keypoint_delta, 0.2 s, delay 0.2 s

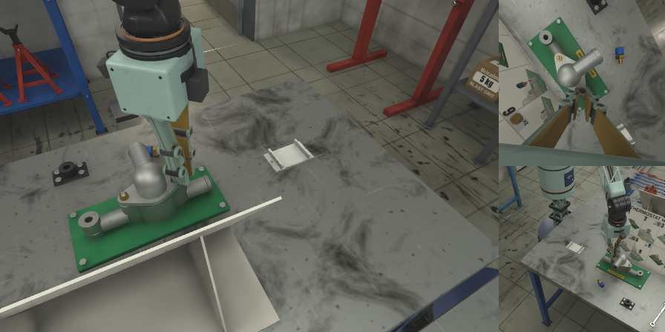R -115 440 403, 0 100 1, 25 -1 97, 12. Camera 538, 1 73 68, 100 -2 0

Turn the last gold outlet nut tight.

R499500498483500488516500506
